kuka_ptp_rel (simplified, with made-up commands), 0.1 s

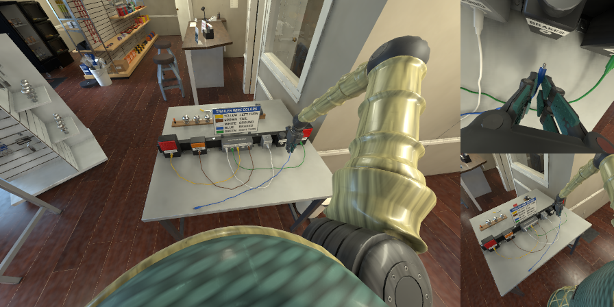R joints 125 52 -7 87 -42 -33 6, 623 -719 76, -1 0 -100, -32 -95 0, 11. Torso joints 845. Base. Camera 123 -37 842, 61 -29 -74, -43 -90 0

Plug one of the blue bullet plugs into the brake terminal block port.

PTP_REL {A1 -0.06, A2 -0.10, A3 0.06, A4 -0.07, A5 0.07, A6 -0.04, A7 0.01}
GRIP(0.0)
